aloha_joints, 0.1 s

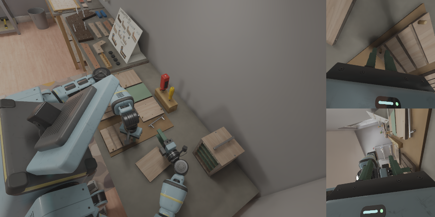R joints 85 45 -51 94 146 -52 13, 549 -96 151, 1 100 0, 1 0 -100, 45. L joints 127 14 -92 106 92 -88 -49, 431 -6 50, 0 0 -100, -63 78 0, 22. Torso joints 297. Base. Camera 266 -427 944, 39 46 -79, 84 -53 11
[2.210, 0.239, -1.598, 1.848, 1.607, -1.545, -0.856, 0.20, 1.491, 0.784, -0.895, 1.648, 2.548, -0.912, 0.222, 0.41, 0.297, 0.000, 0.000, 0.000]

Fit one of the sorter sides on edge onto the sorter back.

[2.190, 0.238, -1.613, 1.850, 1.585, -1.532, -0.855, 0.20, 1.491, 0.784, -0.895, 1.648, 2.548, -0.911, 0.222, 0.41, 0.297, 0.000, 0.000, 0.000]
